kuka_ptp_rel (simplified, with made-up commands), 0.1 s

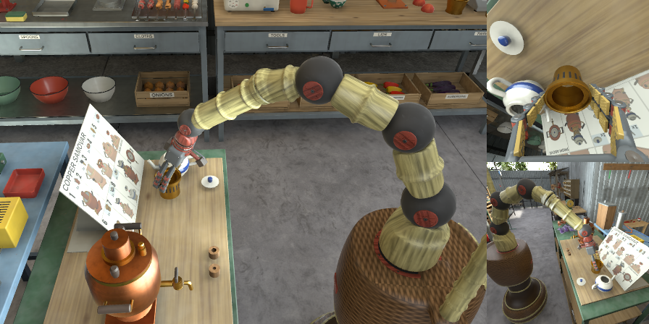R joints 19 27 35 66 0 29 2, 768 -253 103, 36 -13 -92, 34 94 0, 88. Torso joints 151. Camera 458 771 1072, 4 -76 -65, -100 -8 3

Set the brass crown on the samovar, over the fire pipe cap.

PTP_REL {A1 -0.87, A2 -1.52, A3 -0.46, A4 0.72, A5 0.32, A6 1.26, A7 -0.67}
GRIP(78.6)
